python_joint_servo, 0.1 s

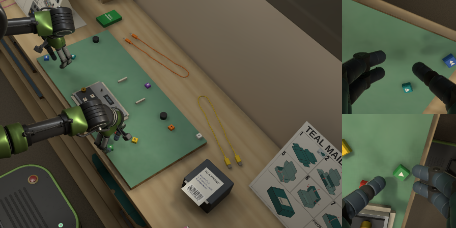R joints 6 -24 105 20 -46 149, 364 -223 55, -1 0 -100, -96 -28 0, 33, tips 0 -25 145, 12 24 147, -12 24 147. L joints -21 -8 98 -33 -109 -59, 382 165 86, 5 -4 -100, -26 96 -5, 33, tips 0 25 145, 12 -25 147, -12 -25 147. Torso joints 804. Base. Camera -6 -851 1215, 42 42 -80, 80 -60 10
right.servo_j([0.101, -0.412, 1.834, 0.343, -0.795, 2.601])
right.gripper.move(0.033)
right.move_thumb(0.000, -0.025, 0.145)
right.move_index(0.012, 0.024, 0.147)
right.move_middle(-0.012, 0.024, 0.147)
left.servo_j([-0.359, -0.132, 1.706, -0.569, -1.910, -1.034])
left.gripper.move(0.033)
left.move_thumb(0.000, 0.025, 0.145)
left.move_index(0.012, -0.025, 0.147)
left.move_middle(-0.012, -0.025, 0.147)
torso.move(0.804)
base.move(0.000, 0.000, 0.000)

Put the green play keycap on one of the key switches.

right.servo_j([0.101, -0.413, 1.835, 0.343, -0.794, 2.601])
right.move_thumb(0.000, -0.026, 0.145)
right.move_index(0.012, 0.025, 0.147)
right.move_middle(-0.012, 0.024, 0.146)
left.servo_j([-0.329, -0.205, 1.761, -0.688, -1.656, -1.447])
